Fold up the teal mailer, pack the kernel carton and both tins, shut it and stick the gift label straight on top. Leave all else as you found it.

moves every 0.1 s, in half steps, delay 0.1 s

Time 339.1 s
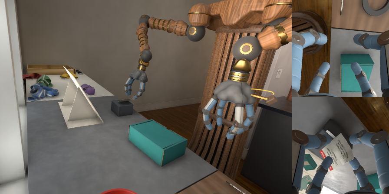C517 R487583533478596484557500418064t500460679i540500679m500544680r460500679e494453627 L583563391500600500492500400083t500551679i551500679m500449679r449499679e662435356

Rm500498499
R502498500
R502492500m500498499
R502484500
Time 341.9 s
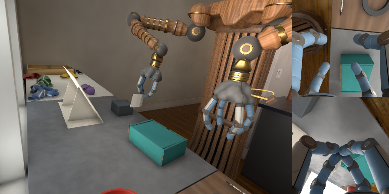C517 R508570486478596485557500418020t500479674i517500672m501519672r484499672e475458581 L583563391500600500492500400083t500551679i551500679m500449679r449499679e662435356

R539498416i508500503m500510504r489501504e493524398
R541498416m500499499r502500499e499526398
R541500418m500494498e505524398
R539500416r505499498e509522402
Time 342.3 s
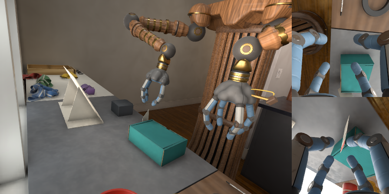C517 R516570467478596485557500418047t500468679i532500679m500535680r465500680e473463558 L583563391500600500492500400083t500551679i551500679m500449679r449499679e662435356

R540502420m500498499e513522410
R534504434r501500499e514518426
R526508450
R524512460
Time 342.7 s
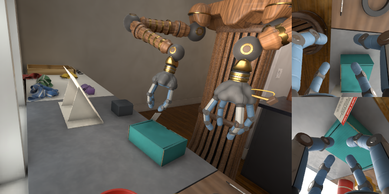C517 R524571450478596485557500418044t500468679i532500679m500532679r468500679e476467538 L583563391500600500492500400083t500551679i551500679m500449679r449499679e662435356

R522514466
R520516466
R520516468
R514508482
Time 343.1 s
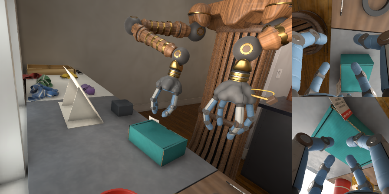C517 R528575442478596485557500418044t500468679i532500679m500532679r468500679e479472528 L583563391500600500492500400083t500551679i551500679m500449679r449499679e662435356

hold
hold
hold
hold
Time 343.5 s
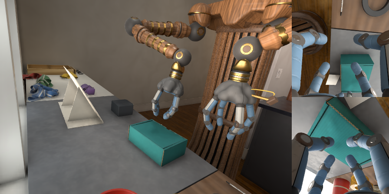C517 R529576440478596484557500418044t500468679i532500679m500532679r468500679e480474525 L583563391500600500492500400083t500551679i551500679m500449679r449499679e662435356

hold
R500500502
hold
hold
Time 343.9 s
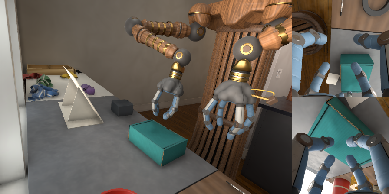C517 R529576440478596484557500418044t500468679i532500679m500532679r468500679e480474525 L583563391500600500492500400083t500551679i551500679m500449679r449499679e662435356

R500498504
hold
hold
B497500500
B487500500
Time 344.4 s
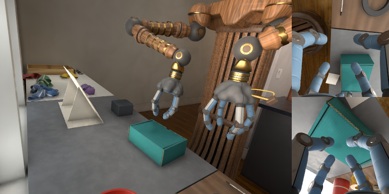C517 R529576440478596484557500418044t500468679i532500679m500532679r468500679e480474525 L583563391500600500492500400083t500551679i551500679m500449679r449499679e662435356

B472500500
B458500500
B448500500
B442500500
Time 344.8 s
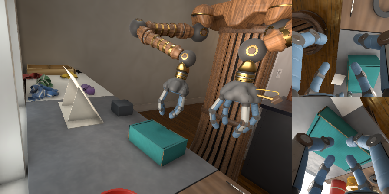C517 R537576446478596485557500418044t500468679i532500679m500532679r468500679e489474531 L591564397501600500492500400083t500551679i551500679m500449679r449499679e671434362

B440500500
B442500500
B448500500
B458500500
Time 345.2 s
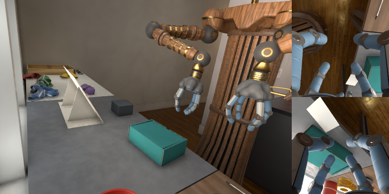C517 R560575461477596484557500418044t500468679i532500679m500532679r468500679e510474546 L614563412500600500492500400083t500551679i551500679m500449679r449499679e692435377

B470500500
B483500500
hold
hold
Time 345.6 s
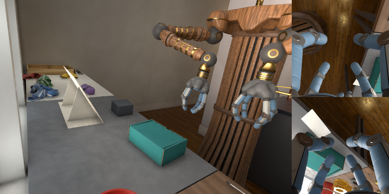C517 R571575469477596484557500418044t500468679i532500679m500532679r468500679e521474554 L625563420500600500492500400083t500551679i551500679m500449679r449499679e703435384

hold
hold
hold
hold
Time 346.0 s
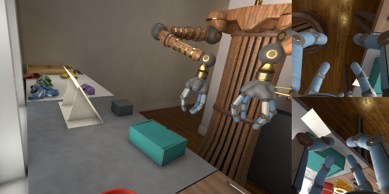C517 R570576469478596484557500418044t500468679i532500679m500532679r468500679e521474554 L624564419500600500492500400083t500551679i551500679m500449679r449499679e703435384

hold
hold
hold
hold
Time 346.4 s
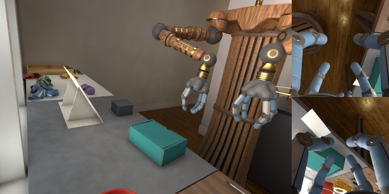C517 R571576469477596484557500418044t500468679i532500679m500532679r468500679e521474554 L625563420500600500492500400083t500551679i551500679m500449679r449499679e703435385

R492514514484510508500
R484528526470520514500
R482534530464524516500
R482534530464524518500
